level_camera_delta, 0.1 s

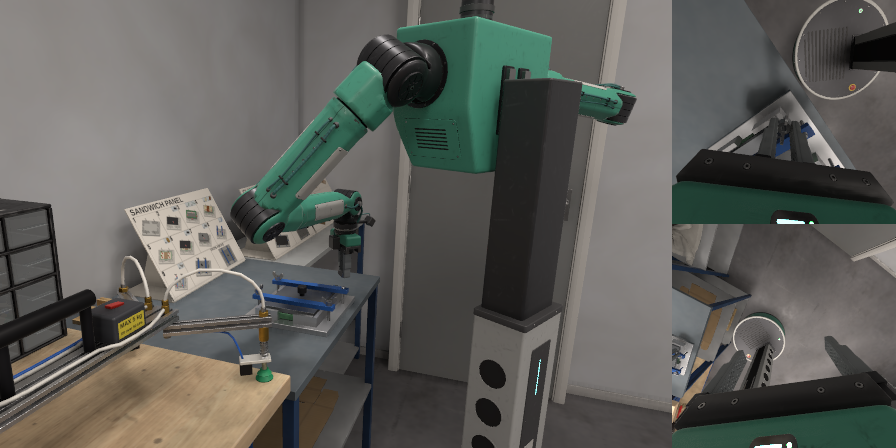R 517 89 1613, 0 100 -1, 93 0 36, 110. L 35 456 1292, 1 100 0, 43 0 -90, 17. Base. Camera 550, 1 24 97, 100 -2 0

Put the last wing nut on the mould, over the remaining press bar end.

R500500499500500500500 L498500463499499499483 B500500500
